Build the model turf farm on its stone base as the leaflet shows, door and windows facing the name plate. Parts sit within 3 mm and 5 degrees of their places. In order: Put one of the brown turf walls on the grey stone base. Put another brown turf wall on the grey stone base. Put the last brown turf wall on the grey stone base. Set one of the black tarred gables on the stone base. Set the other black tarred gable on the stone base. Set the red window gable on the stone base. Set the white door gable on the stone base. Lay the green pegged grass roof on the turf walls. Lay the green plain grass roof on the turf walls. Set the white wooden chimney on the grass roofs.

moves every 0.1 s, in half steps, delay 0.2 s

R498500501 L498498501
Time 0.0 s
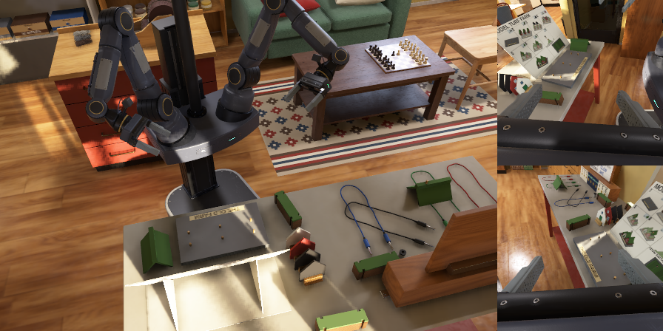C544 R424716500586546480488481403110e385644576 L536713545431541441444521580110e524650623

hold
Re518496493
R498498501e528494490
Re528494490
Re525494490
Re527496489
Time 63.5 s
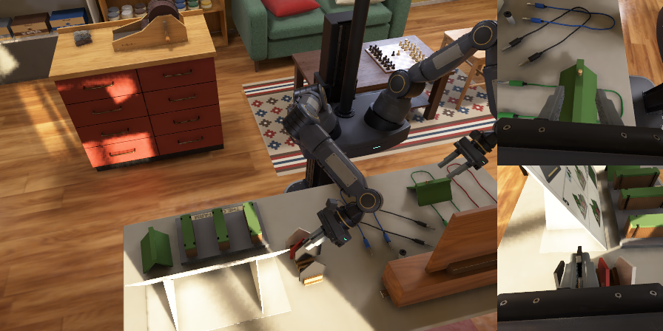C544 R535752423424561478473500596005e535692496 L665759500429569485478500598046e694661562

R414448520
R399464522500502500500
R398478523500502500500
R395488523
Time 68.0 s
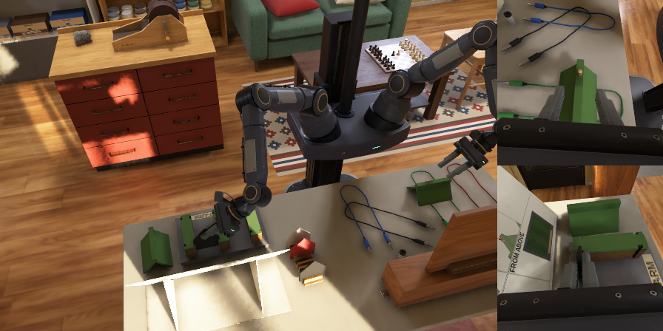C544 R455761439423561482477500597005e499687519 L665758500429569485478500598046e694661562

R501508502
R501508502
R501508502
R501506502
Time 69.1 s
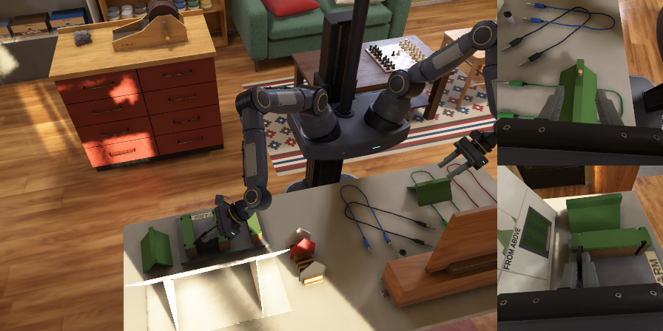C544 R455764439423561483478500597005e499689517 L665758500429569485478500598046e694661562

hold
hold
hold
R501496502
R510480502
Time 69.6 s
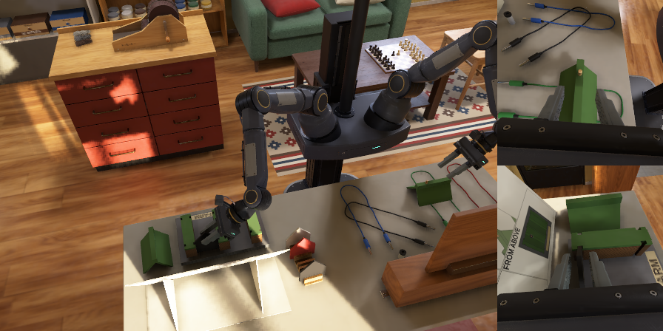C544 R455764439423561483478499597026e499689517 L665758500429569485478500598046e694661562

R522460505
R539446510
R554440510
R575444514499498498500
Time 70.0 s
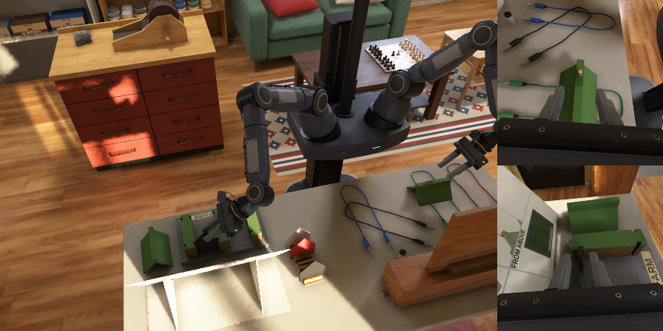C544 R458759440423561483478500597026e500686518 L665758500429569485478500598046e694661562

R592456516
R601472517
R605486513500498500503
R608494510
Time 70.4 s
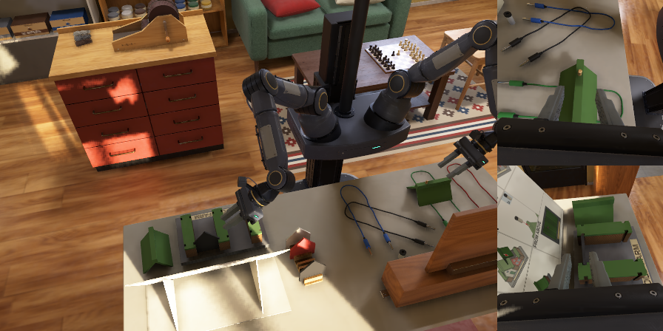C544 R476748442423561481476500597026e505677522 L665758501429569485478500598046e694661562

R607498506502498499500e527504473
R607500493502498499500e530514463
R604500483500498500503e539520456
R606500469500498500500
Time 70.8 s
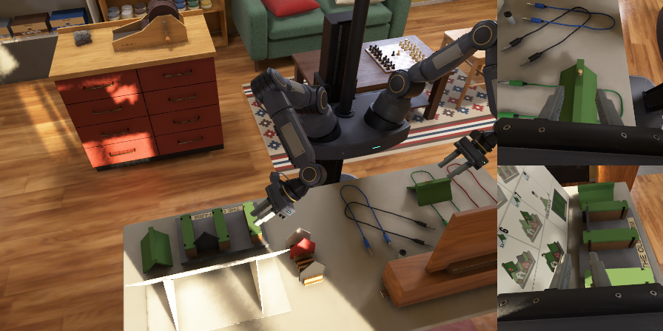C544 R499747444424562480474500597029e511675518 L665758500429569485478500598046e694661562

R601498460500498500500
R594498451500498500500
R589500441500496500500
R584502435
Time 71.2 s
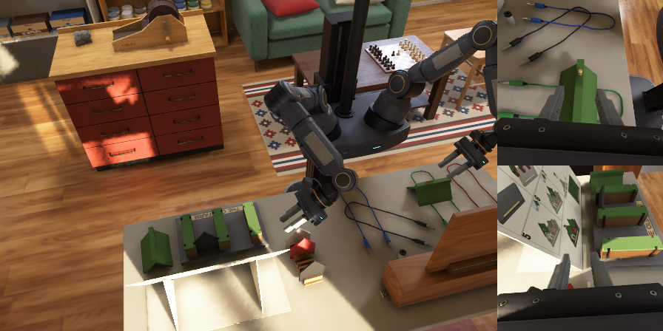C544 R522747436424562479473500596029e521680508 L665758500429569485478500598046e694661563

R575506437499498498500
R566512442499496498500
R551520449
R527526463
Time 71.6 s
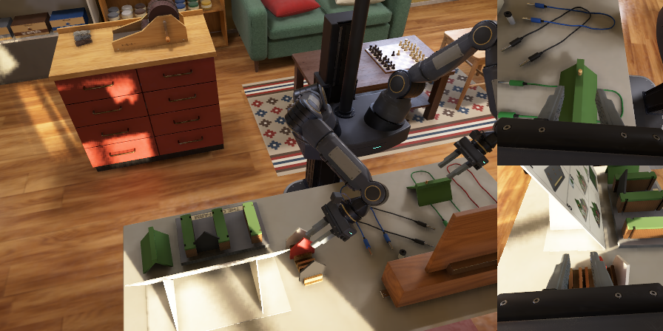C544 R540748422425562478471500596029e537689497 L665758500429569485478500598046e694661563

R510530477
R501518492
hold
hold
